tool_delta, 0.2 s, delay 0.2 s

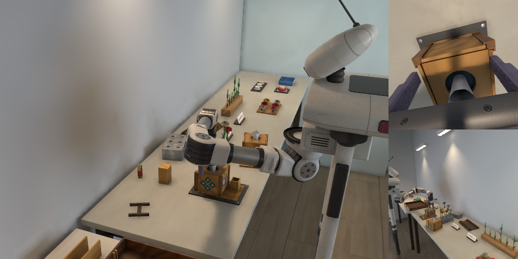R 63 829 1505, -2 100 1, 37 -1 93, 110. Base. Camera 1742, 1 40 92, 100 -2 0

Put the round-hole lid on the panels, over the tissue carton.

R500498500501500500499 B500500500
